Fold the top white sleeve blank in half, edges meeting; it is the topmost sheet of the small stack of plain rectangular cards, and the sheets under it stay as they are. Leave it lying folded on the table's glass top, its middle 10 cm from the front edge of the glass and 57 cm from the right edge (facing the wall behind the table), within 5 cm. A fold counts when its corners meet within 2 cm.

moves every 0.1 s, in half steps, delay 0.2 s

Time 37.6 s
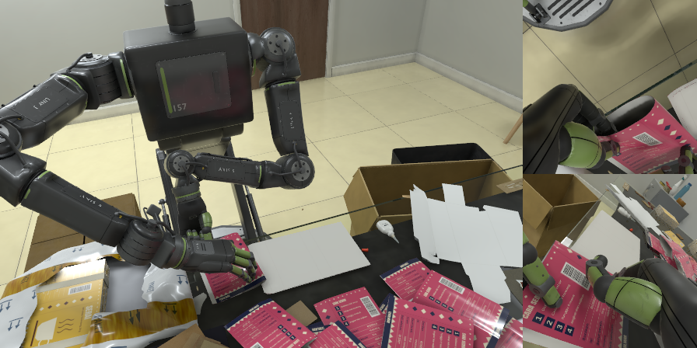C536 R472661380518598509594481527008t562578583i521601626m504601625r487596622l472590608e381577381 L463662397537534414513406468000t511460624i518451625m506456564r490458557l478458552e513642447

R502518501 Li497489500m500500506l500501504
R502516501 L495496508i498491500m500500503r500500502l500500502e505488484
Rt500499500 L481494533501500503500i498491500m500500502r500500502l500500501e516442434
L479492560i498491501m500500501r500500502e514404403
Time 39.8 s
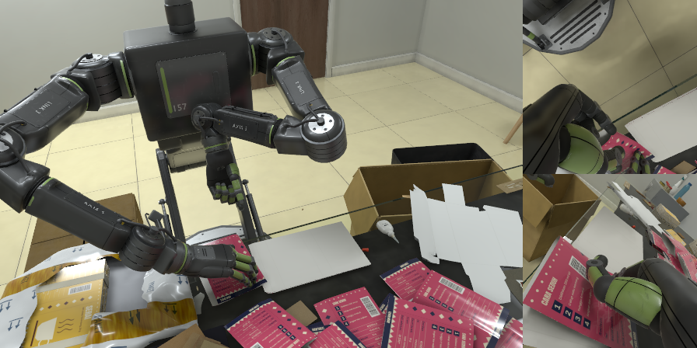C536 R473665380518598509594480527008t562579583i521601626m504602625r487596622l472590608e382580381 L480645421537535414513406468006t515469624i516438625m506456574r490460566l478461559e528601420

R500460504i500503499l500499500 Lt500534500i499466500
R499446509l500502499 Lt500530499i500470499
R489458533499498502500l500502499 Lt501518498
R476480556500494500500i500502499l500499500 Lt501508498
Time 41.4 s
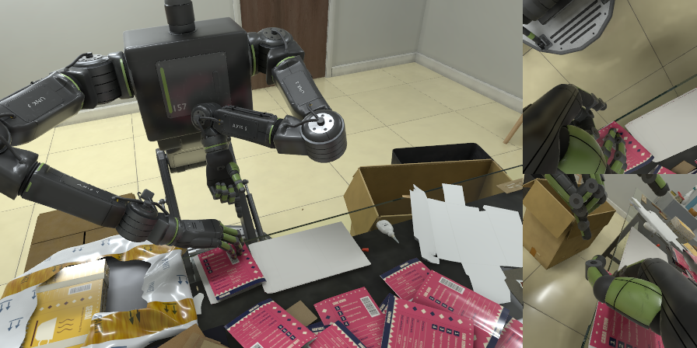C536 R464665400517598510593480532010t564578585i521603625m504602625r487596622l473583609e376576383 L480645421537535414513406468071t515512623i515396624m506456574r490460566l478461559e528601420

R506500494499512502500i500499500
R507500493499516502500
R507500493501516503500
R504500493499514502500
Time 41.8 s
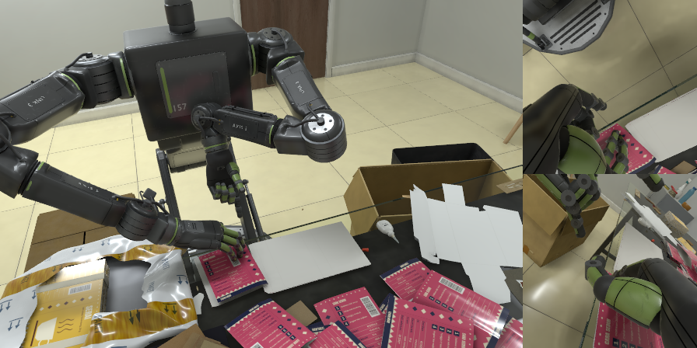C536 R465665398518598509595480525010t564578585i521602625m504603625r487596622l473583609e376575383 L480645421536535414513406468071t515512623i515396624m506456574r490460566l478461559e528601421

R503502495499510502500
R504500498502506501500
R503492499502504501500
R502480501499502502500
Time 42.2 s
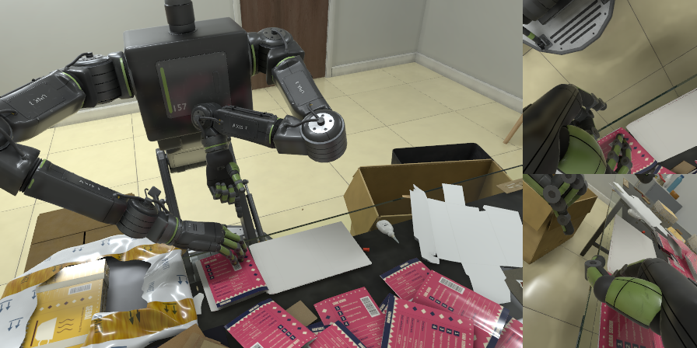C536 R466665397519598507597480517010t564578585i521602625m504603625r487596622l473583609e377573383 L480645421536535414513406468071t515512623i515396624m506456574r490460566l478461559e528601421

R502464497
R506456487
R512470465t499501499
R519488443500498500500
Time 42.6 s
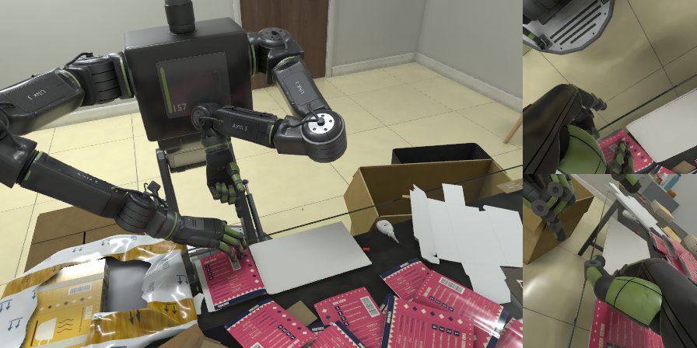C536 R466660395518598507597481516009t564578585i521602625m504601625r487596622l473583609e378569383 L480645421537535414513406468071t515512623i515396624m506456574r490460566l478461559e528601420

R522498436500496500500
R521500437t499500499e510530495
R517504447500498500500e510532495 Le498496499
R514512459e513534494
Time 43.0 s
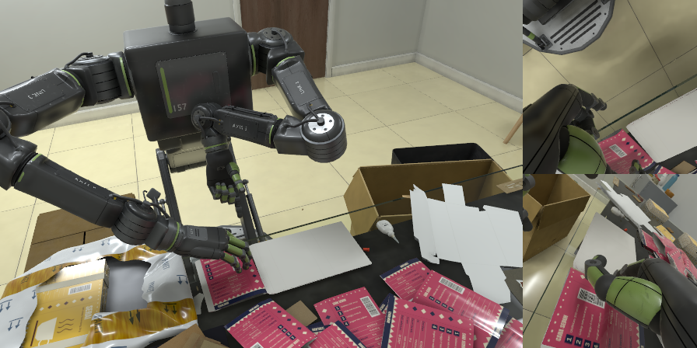C536 R470658383518598507597481517008t563579584i521602625m504601625r487596622l473583609e379570382 L480645421536535414513406468071t515512623i515396624m506456574r490460566l478461559e528601421

R510522476t501500501
R504532493
R502526501t502500501
R501518503
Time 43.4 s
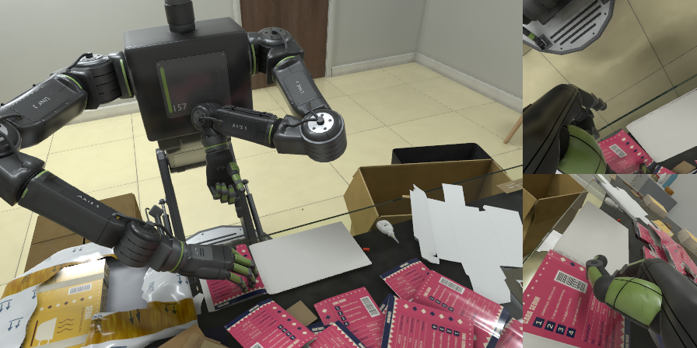C536 R473662375518598508596481518009t563578584i521602625m504601625r487596622l473583609e381577381 L480645421536535414513406468071t515512623i515396624m506456574r490460566l478461559e527601420

R501508503
hold
R499490502
R499476502
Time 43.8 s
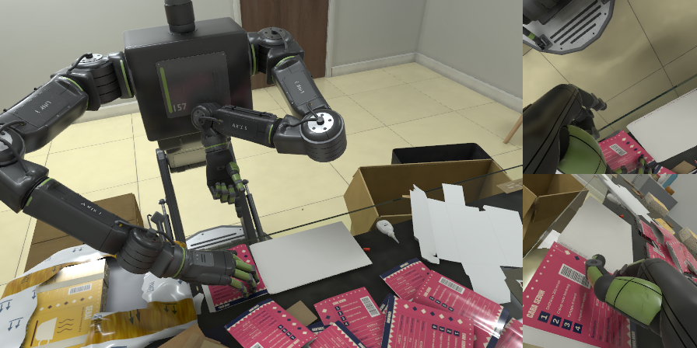C536 R473665375519598508596480518009t564578584i521602625m504602625r487596622l473583609e382580381 L480645421536535414513406468071t515512623i515396624m506456574r490460566l478461559e527601420

R501452503
R501436503
R501454503
hold
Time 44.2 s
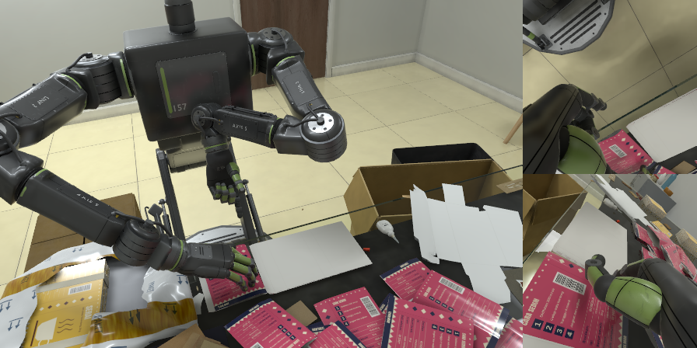C536 R473658375519598508596480518009t564578585i521602625m504601625r487596622l473583609e381576382 L480645421537535414513406468071t515512623i515396624m506456574r490460566l478461559e527601420

hold
hold
Rt499500500
hold
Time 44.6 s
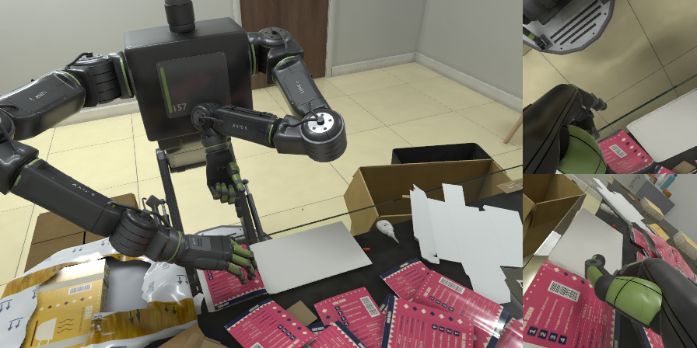C536 R473654375518598508596481518009t564578585i521602625m504601625r487596622l473583609e380571382 L480645421536535414513406468071t515512623i515396624m506456574r490460566l478461559e527601420

hold
Rt499500499
hold
hold
hold
Rt501500501
hold
hold
Rt501500501
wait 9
Rt499500499
hold
hold
Rt499500499
hold
R497482501t502482515i500494500m500494500l500511498
R489444502t491450536i500504499m500505500r500508500l500519494
R470422502t458418537i500505499
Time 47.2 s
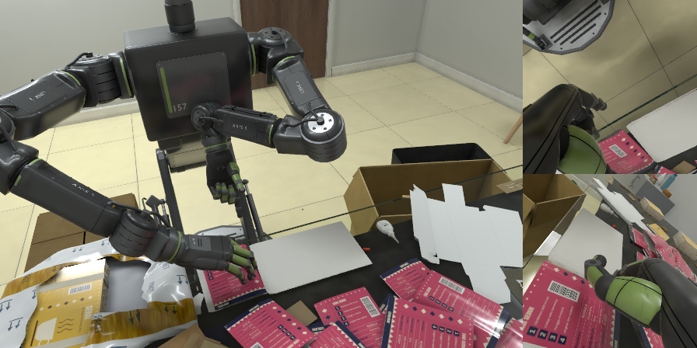C536 R473654375518598508596481518009t563578584i521602625m504601625r487596622l473583609e380571382 L480645421536535414513406468071t515512623i515396624m506456574r490460566l478461559e527601420

R439434504t455436524i500506499r500508499l500510496
R412452504t462459504
R404460503t484482497l501502499e410494545
R404462503t493491497e409512551
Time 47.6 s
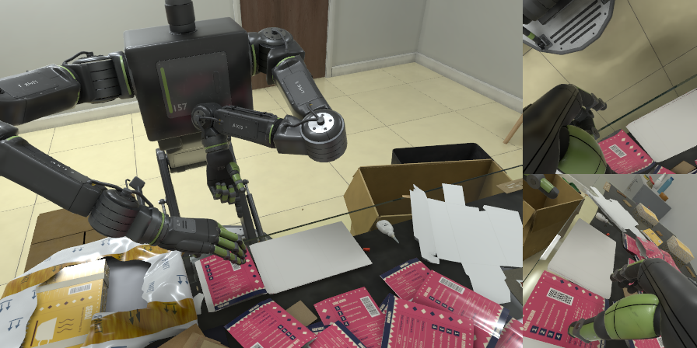C536 R465641375518598507596481518086t532505626i521606624m504606625r487604622l471602603e372562386 L480645421536535414513406468071t515512623i515396624m506456574r490460566l478461559e527601420

R408464503e407528557
R418468503e424534554
R433474501e446522544
R454482502
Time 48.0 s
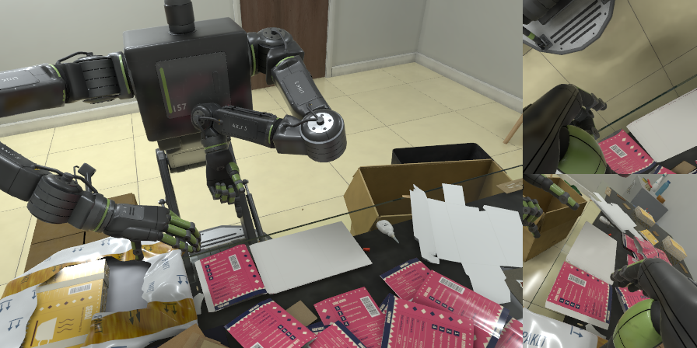C536 R444633376519598507596480518096t516489623i521606624m504606625r487606621l472602604e350564398 L480645421536535414513406468071t515512623i515396624m506456574r490460566l478461559e527601420

R480490502
hold
hold
hold
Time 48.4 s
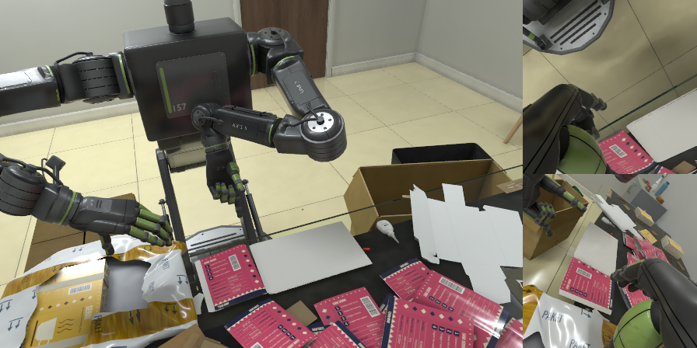C536 R433629376519598508596480518096t515488623i521606624m504606625r487606621l473602603e342567405 L480645421536535414513406468071t515512623i515396624m506456574r490460566l478461559e528601420

hold
hold
hold
hold
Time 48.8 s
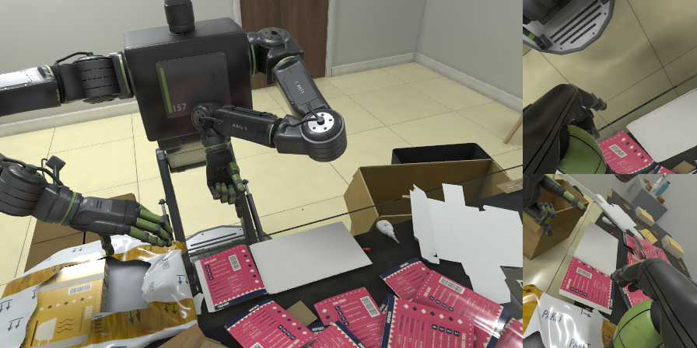C536 R433629376518598508596481518096t515488623i521606624m504606625r487606621l472602603e342567405 L480645421536535414513406468071t515512623i515396624m506456574r490460566l478461559e528601420

hold
hold
hold
hold
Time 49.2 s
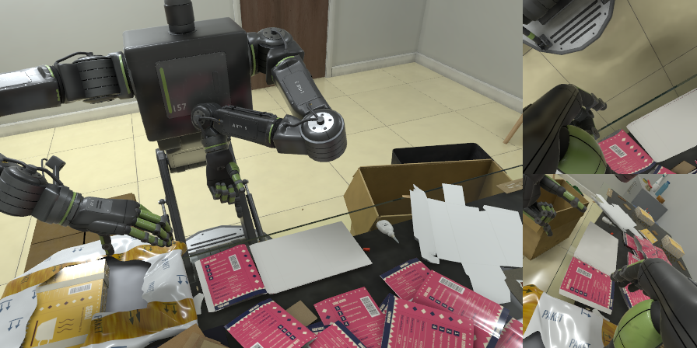C536 R433629376518598508596481518096t515488623i521606624m504606625r487606621l472603603e342567405 L480645421536535414513406468071t515512623i515396624m506456574r490460566l478461559e528601420

hold
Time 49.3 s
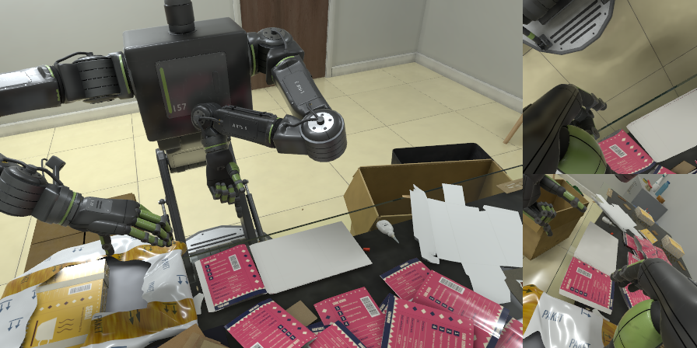C536 R433629376518598508596481518096t515488623i521606624m504606625r487606621l472603603e342567405 L480645421536535414513406468071t515512623i515396624m506456574r490460566l478461559e528601420

hold
hold
hold
hold
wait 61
done
